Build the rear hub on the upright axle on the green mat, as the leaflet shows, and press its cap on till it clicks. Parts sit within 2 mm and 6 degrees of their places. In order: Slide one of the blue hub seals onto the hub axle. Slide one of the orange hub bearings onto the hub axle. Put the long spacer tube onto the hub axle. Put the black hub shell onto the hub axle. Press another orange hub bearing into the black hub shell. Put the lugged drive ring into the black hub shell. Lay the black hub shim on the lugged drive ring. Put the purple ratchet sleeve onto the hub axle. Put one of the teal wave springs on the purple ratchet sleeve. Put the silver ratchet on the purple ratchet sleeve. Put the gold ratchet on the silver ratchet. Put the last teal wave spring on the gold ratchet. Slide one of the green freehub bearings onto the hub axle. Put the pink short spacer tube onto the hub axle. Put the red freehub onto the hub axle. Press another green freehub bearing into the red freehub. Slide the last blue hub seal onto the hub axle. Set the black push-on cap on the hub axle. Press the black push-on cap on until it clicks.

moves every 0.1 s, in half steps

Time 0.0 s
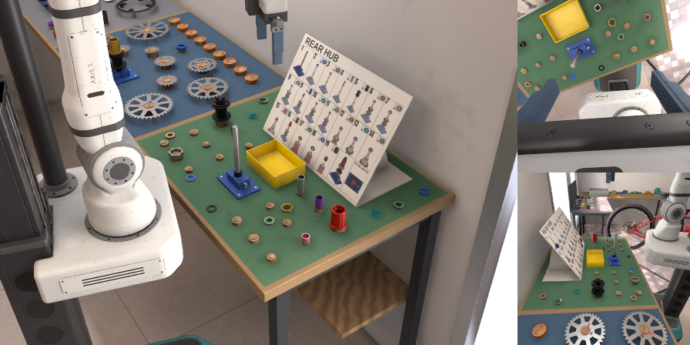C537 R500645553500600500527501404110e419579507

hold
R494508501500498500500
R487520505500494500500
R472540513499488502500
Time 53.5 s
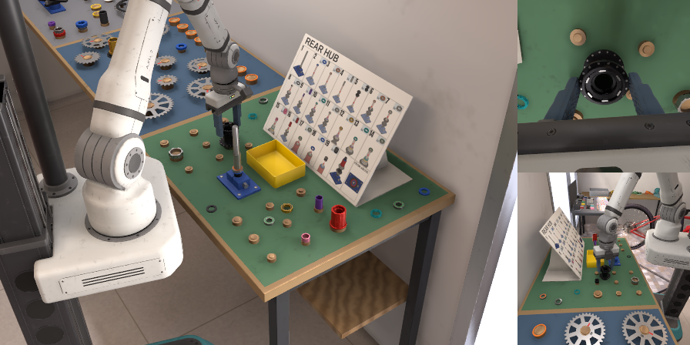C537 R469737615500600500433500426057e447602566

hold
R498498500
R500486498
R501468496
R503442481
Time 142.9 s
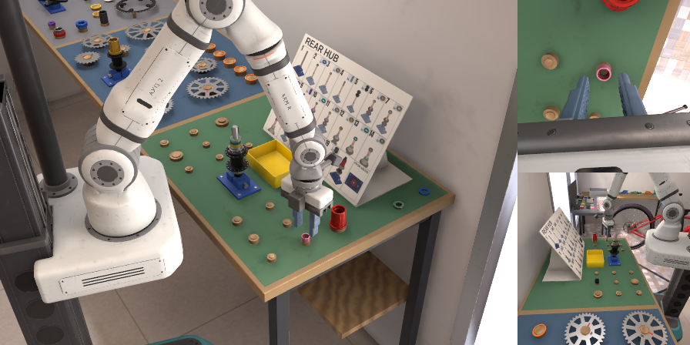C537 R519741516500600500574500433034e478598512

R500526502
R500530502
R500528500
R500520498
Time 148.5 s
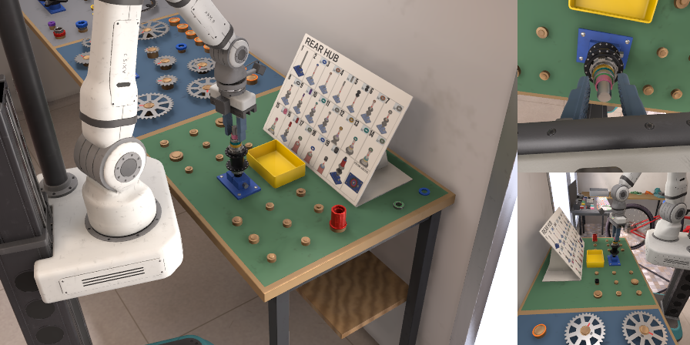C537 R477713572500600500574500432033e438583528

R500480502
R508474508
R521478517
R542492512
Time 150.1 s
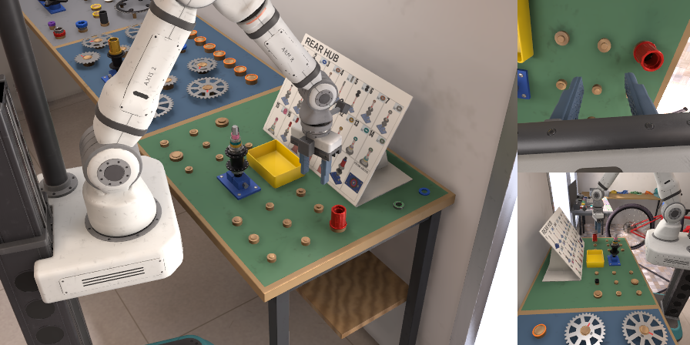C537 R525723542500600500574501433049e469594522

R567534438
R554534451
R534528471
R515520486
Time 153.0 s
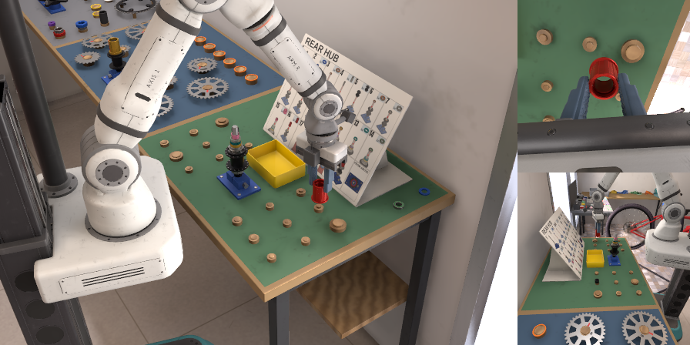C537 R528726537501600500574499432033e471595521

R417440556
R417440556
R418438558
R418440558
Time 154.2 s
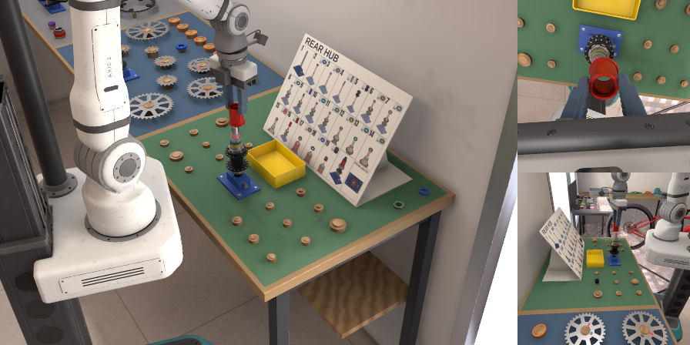C537 R478694571500600500574500433033e427580516

R488540511
R497548505
R500546502
R500532500
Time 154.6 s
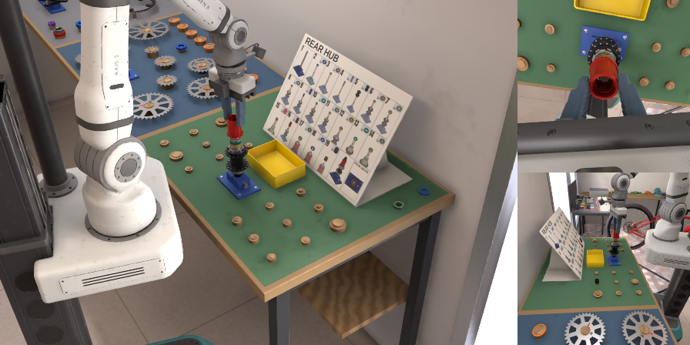C537 R477703572500600500574500433033e431581521

hold
hold
hold
R500502500
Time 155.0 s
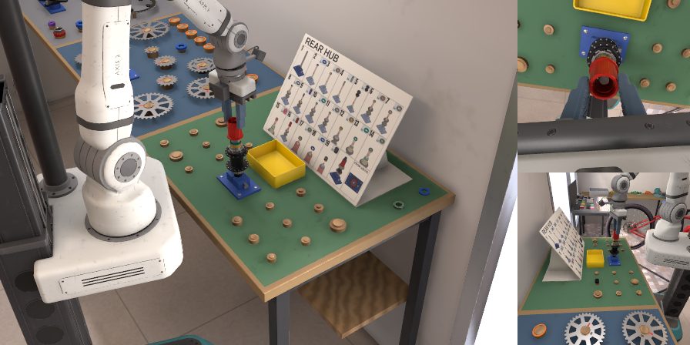C537 R477704572500600500574500433033e432581522

R500508500
R500510500
R502512500
R500512500
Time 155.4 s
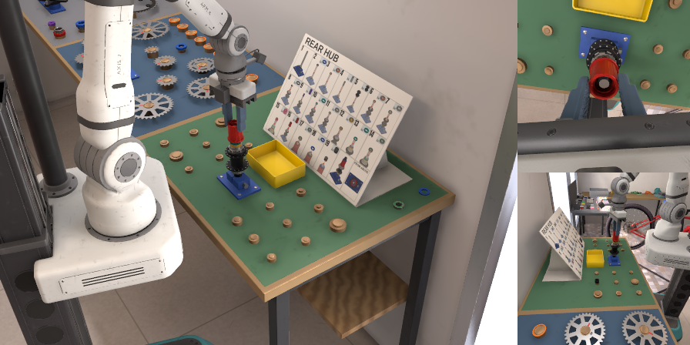C537 R478706572500600500574500433033e434581523

R500512500
R500510500
R500510500
R500510500
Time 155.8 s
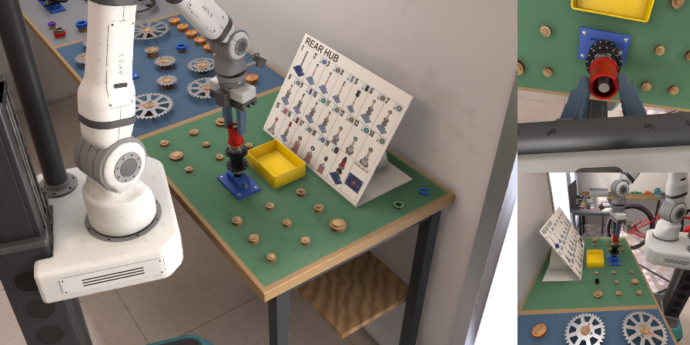C537 R478709572500600500574500433033e435582525

R500512500
R500512500
R500512500
R500510500
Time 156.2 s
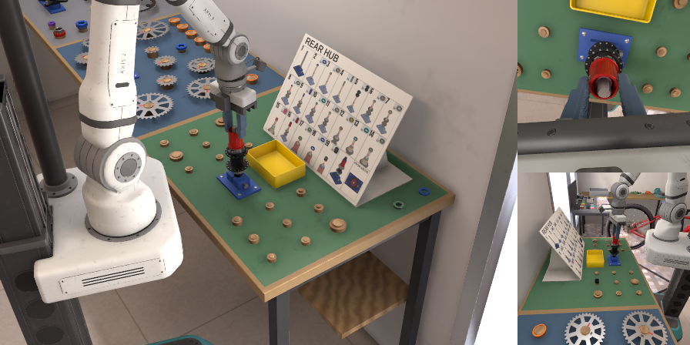C537 R478711572500600500574500433033e436582526

R500508500
hold
R500500500
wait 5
R500500500500500500510
hold
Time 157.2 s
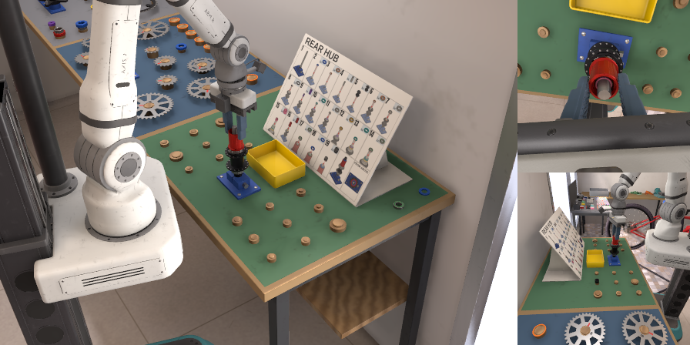C537 R478712572500600500574500433033e437582527

hold
hold
hold
R500490500
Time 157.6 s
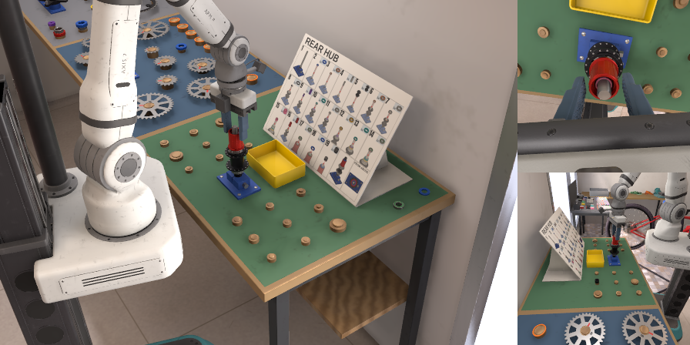C537 R478712572500600500574500433043e437582527

R502476501
R512470507
R527476518500502500500
R552492512499510504500
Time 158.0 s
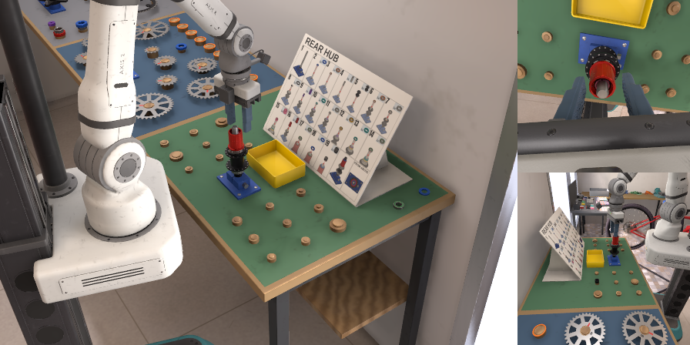C537 R481707575500600500573500432043e436582526

R579508495498520507497
R596516472496528509500
R600520456496532509500
R599520450497534511500
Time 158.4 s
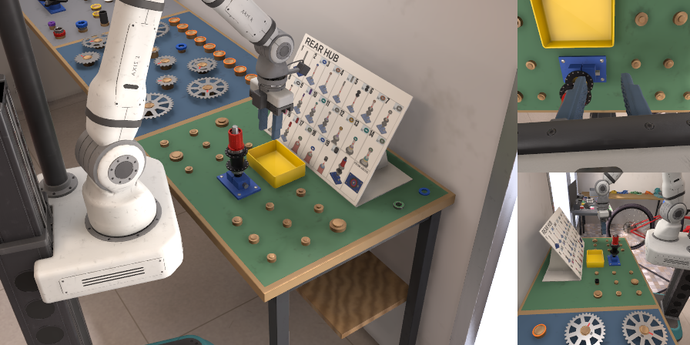C537 R501710568492600499558503418040e449586530

R598520447497534511500
R597520445496534509500
R595520443496536509500
R593520444495536512500
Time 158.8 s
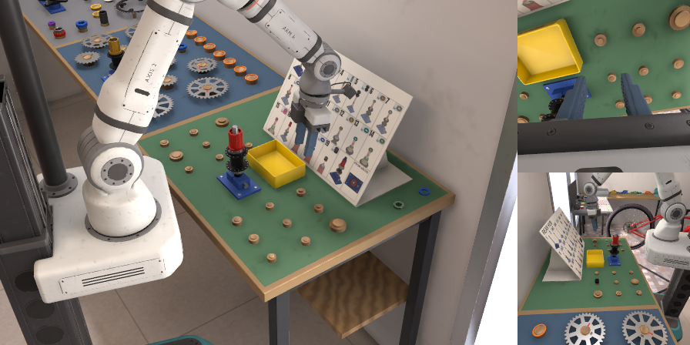C537 R521714557483599499535505406040e466593529

R595522443495534512500
R595522443497534511500
R596522445496534509500
R596524449496534509500
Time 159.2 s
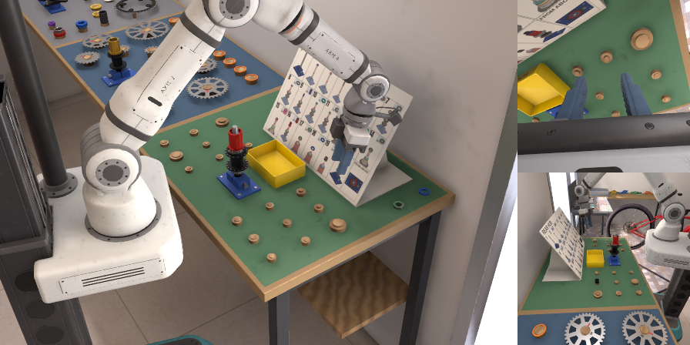C537 R541719545475597502510504401040e482604525

R597528453495534512500
R598530457495534512500
R600534464496534509500
R595542484498528507500
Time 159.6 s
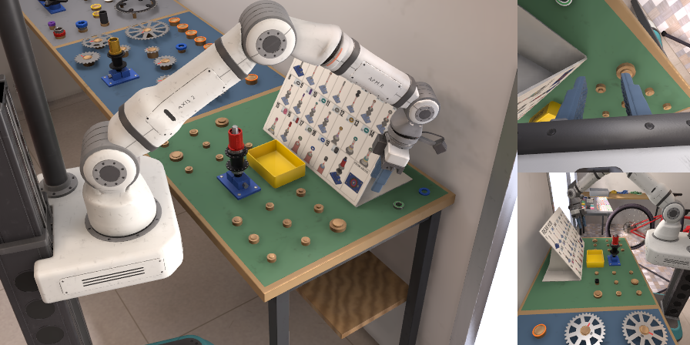C537 R559725538469595505488502401040e499621520

R583550510497520505500
R567558537499512502500
R550564558
R532560552
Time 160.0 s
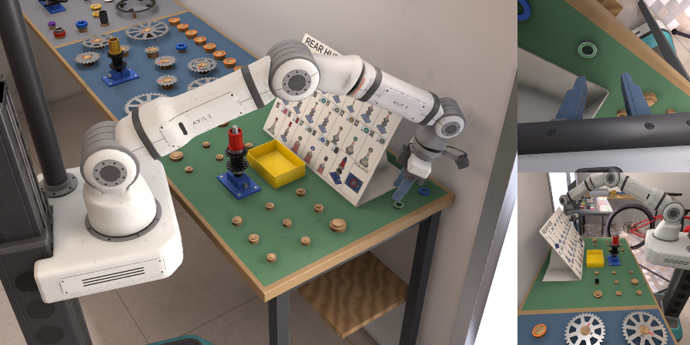C537 R575738545466594508478500402040e511642523

R517548533
R507526513
R501510504
hold
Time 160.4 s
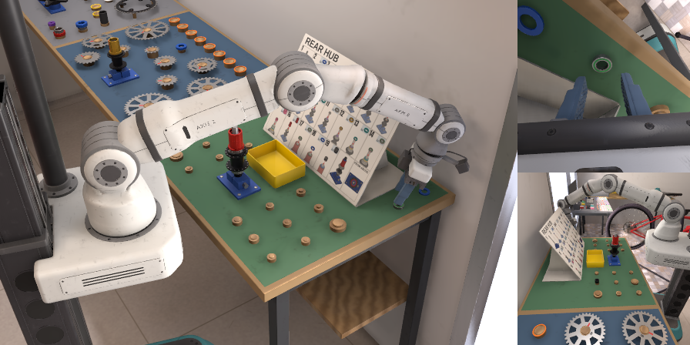C537 R576743548467594508478500402040e513649525

hold
R500500500
R502506500
R504514499
R502524500
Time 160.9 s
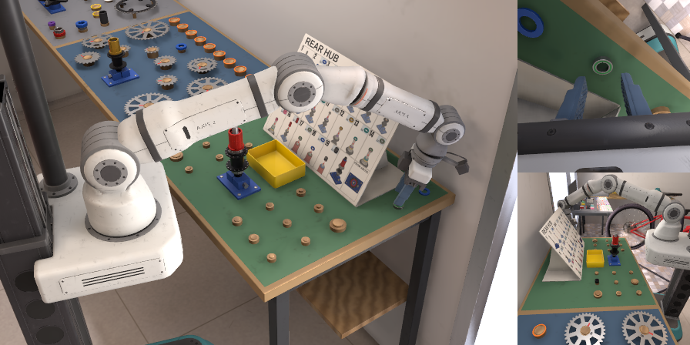C537 R577745548467594508478500402040e513650525

R500528500
R497524503
R494518501
hold
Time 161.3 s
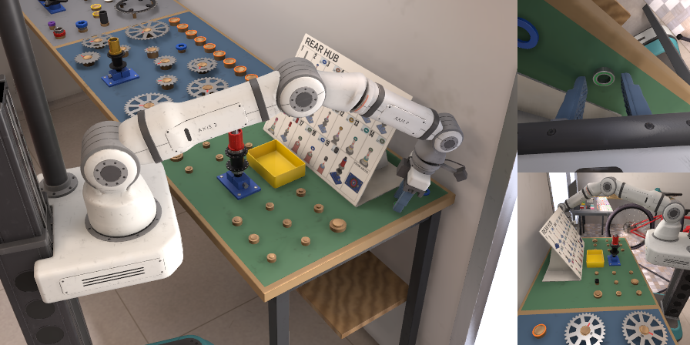C537 R576750548467594508478500402040e514653526

hold
hold
R500500500500500500478
hold
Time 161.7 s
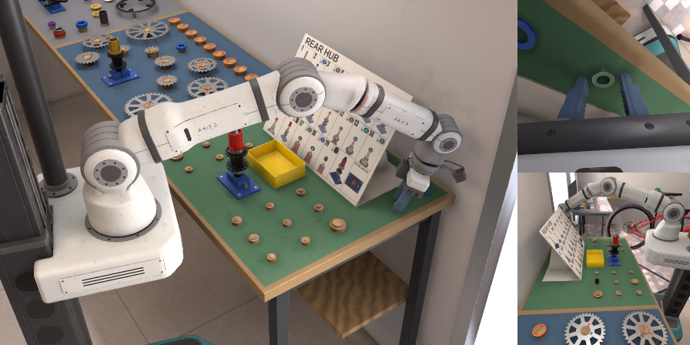C537 R576750548467594508478500402033e514653526

hold
hold
hold
hold
R502492500500500500493
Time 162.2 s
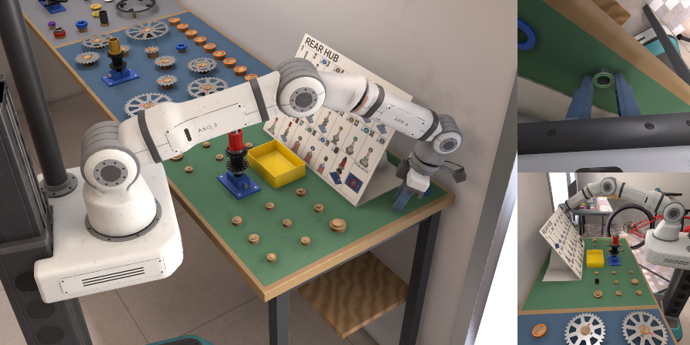C537 R576750548467594508478500402025e514653526

R506478499
R502462485
R489446466
R472436447
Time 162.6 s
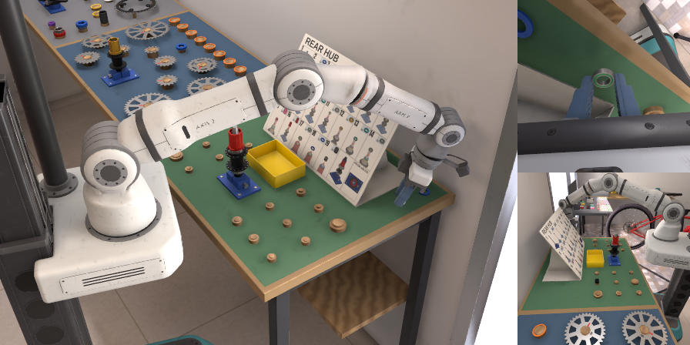C537 R575742543467594508478500402025e513648524

R455432435
R439434445500496502500
R422436468499490502500
R409444500498486500500
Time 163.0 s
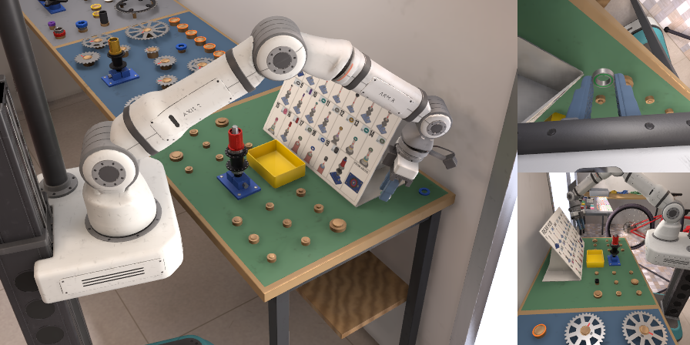C537 R562728534466594506482500402025e504627518

R404454528498484500500
R404462543500484502500
R403464547500484502500
R403464547500484500500
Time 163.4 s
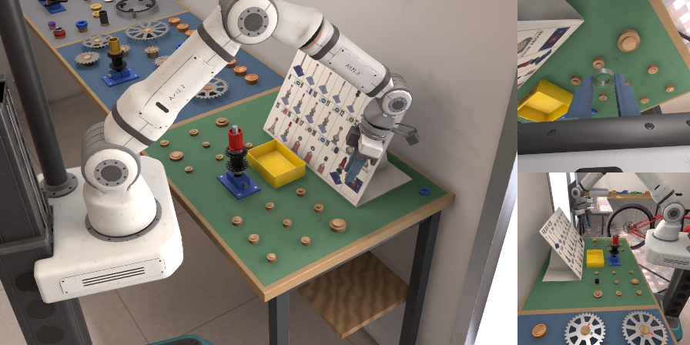C537 R542720542466594502494500400025e491611522

R403462547500482500500
R404464547500482502500
R406464546500484502500
R404464547500484502500
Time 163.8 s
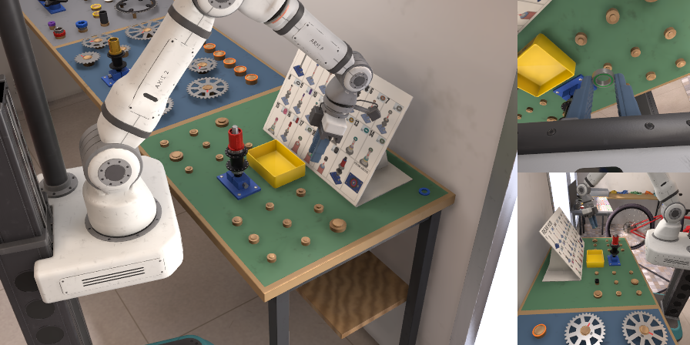C537 R522713552466594498506500400025e476599527

R404464547500482500500
R404464547500482500500
R406464546500484502500
R404464547500484502500
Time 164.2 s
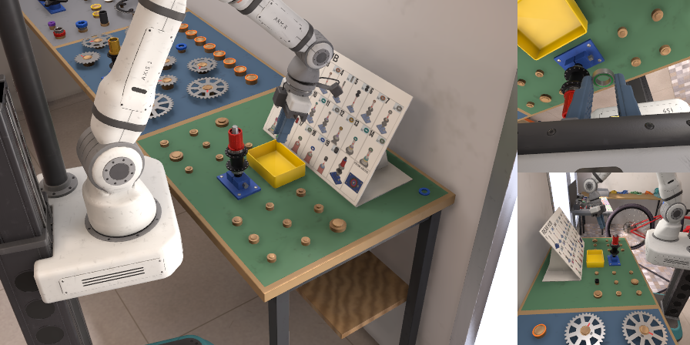C537 R502706561467594494518500402025e461591529

R404468545500484502500
R404474543500486502500
R406486538500488502500
R421496530500490500500
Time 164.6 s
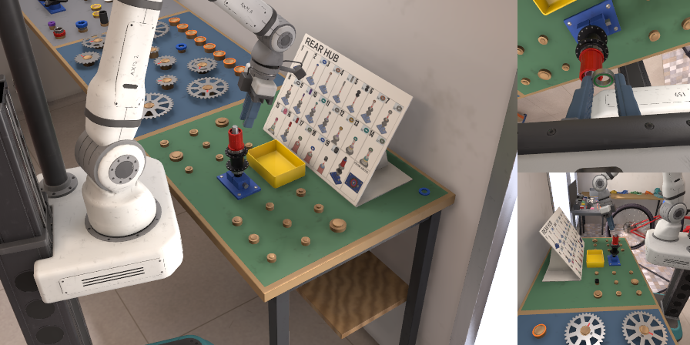C537 R482701570467594490529500404025e448586530

R443504518500494500500
R469504508
R488502503
R498500500500500502500
